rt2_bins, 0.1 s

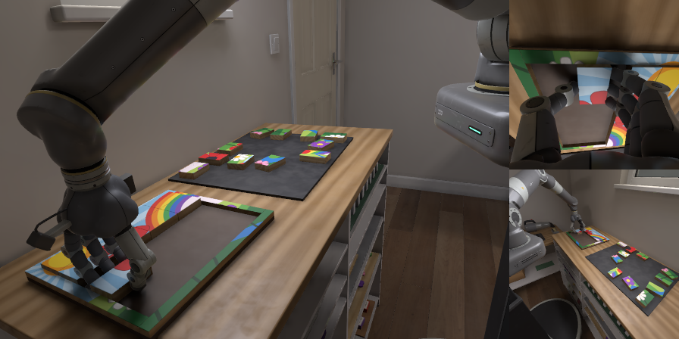R 731 167 39, 3 -15 -99, 89 -44 9, 48, tips 0 -38 175, 30 33 178, 0 34 178, -30 34 178. Base. Camera 448 625 385, 10 -93 -36, -99 -7 -8

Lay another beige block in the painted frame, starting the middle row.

0 128 128 128 128 128 128 199 128 128 128 128 128 128 128 128 128 128 128 128 128 128 128
